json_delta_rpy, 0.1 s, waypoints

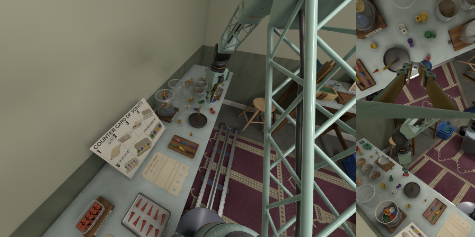R 811 336 182, 1 0 -100, 83 -55 0, 22. Base. Camera 50 244 781, 59 28 -76, 43 -90 0

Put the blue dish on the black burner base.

{"arm": {"position": {"x": -33.2, "y": 12.3, "z": 21.0}, "rotation": {"roll": -0.3, "pitch": 0.6, "yaw": -21.4}, "grip": 0.07}, "base": {"forward": 0.5, "left": -0.1, "turn_left": 0.0}}
